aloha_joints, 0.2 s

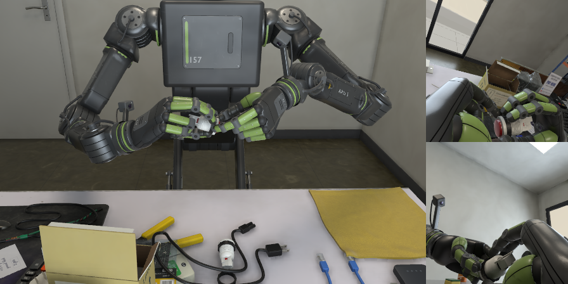R joints 32 28 -31 91 -36 43 116, 495 -20 236, 0 97 -23, 42 20 89, 30, tips 15 23 124, 24 68 126, 6 69 125, -10 40 66, -21 39 59. L joints 45 39 -45 117 54 -42 87, 494 2 238, 0 -93 -37, -100 0 1, 15, tips 15 -27 124, 16 -68 125, 6 -45 62, -10 -43 55, -22 -42 51. Torso joints 355. Camera 1144 -31 499, -91 3 -42, 3 100 1
[0.794, 0.688, -0.787, 2.040, 0.937, -0.737, 1.513, 0.15, 0.015, -0.027, 0.124, 0.016, -0.068, 0.125, 0.006, -0.045, 0.062, -0.010, -0.043, 0.055, -0.022, -0.042, 0.051, 0.562, 0.492, -0.547, 1.590, -0.627, 0.757, 2.027, 0.32, 0.015, 0.023, 0.124, 0.024, 0.068, 0.126, 0.006, 0.069, 0.125, -0.010, 0.040, 0.066, -0.021, 0.039, 0.059, 0.355]

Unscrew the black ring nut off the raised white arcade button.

[0.917, 0.672, -0.814, 1.918, 1.262, -0.893, 1.494, 0.00, 0.016, -0.037, 0.122, 0.017, -0.059, 0.123, 0.006, -0.045, 0.062, -0.010, -0.043, 0.056, -0.022, -0.042, 0.051, 0.613, 0.407, -0.496, 1.438, -0.623, 1.022, 1.775, 0.22, 0.015, 0.032, 0.122, 0.023, 0.063, 0.125, 0.006, 0.066, 0.124, -0.010, 0.040, 0.065, -0.021, 0.039, 0.059, 0.355]
